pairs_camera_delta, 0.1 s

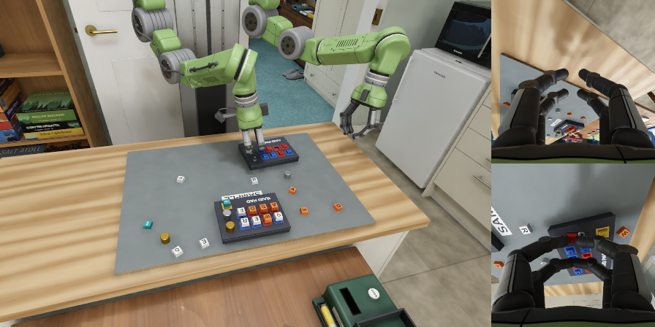R 26 -48 830, 15 75 64, -12 -63 77, 9, tips 19 -13 131, 18 11 131, -18 6 131, -18 -6 130. L 333 -97 863, -21 86 47, 70 47 -54, 14, tips 18 15 147, 18 -15 146, -18 -15 146, -18 15 147. Base. Camera 546, 4 -78 -63

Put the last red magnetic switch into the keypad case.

R: position x=+46 y=-14 z=+22 rotation rx=+0.4 ry=-4.4 rz=-4.1 grip=-9 thumb thumb_x=+0 thumb_y=+10 thumb_z=-7 index index_x=+0 index_y=-15 index_z=-10 middle middle_x=+0 middle_y=-14 middle_z=-9 ring ring_x=+0 ring_y=+14 ring_z=-9 | L: position x=+0 y=+0 z=+0 grip=+1 thumb thumb_x=+0 thumb_y=+1 thumb_z=+0 index index_x=+0 index_y=+0 index_z=+0 middle middle_x=+0 middle_y=+0 middle_z=+0 ring ring_x=+0 ring_y=+0 ring_z=+0 | base forward=+0 left=+0 turn_left=+0.0
